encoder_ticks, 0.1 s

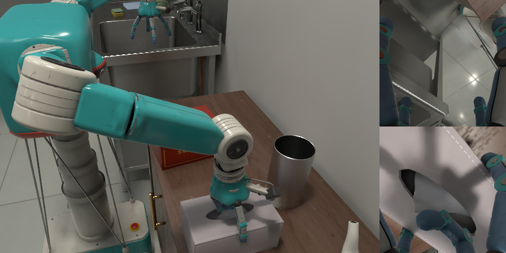R joints 99 102 -120 97 -74 57 4, 393 -578 80, 10 0 -99, -99 -2 -10, 66, tips 0 -97 106, 61 0 125, 0 -17 79, -64 0 125. L joints 90 62 -56 123 -70 101 -7, 352 192 247, 0 0 -100, 0 -100 0, 126, tips 0 73 123, 73 0 123, 0 -73 123, -73 0 123. Torso joints 393. Camera 192 -976 613, 22 80 -56, 96 -26 0
3173,3211,677,3152,1201,2701,2096,66,0,-97,106,61,0,125,0,-17,79,-64,0,125,3074,2759,1415,3443,1254,3198,1969,126,0,73,123,73,0,123,0,-73,123,-73,0,123,393

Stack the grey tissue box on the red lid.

3188,3224,689,3163,1195,2727,2103,66,0,-98,105,45,0,127,0,-17,79,-51,0,127,3074,2760,1416,3445,1255,3198,1969,126,0,73,123,73,0,123,0,-73,123,-73,0,123,394
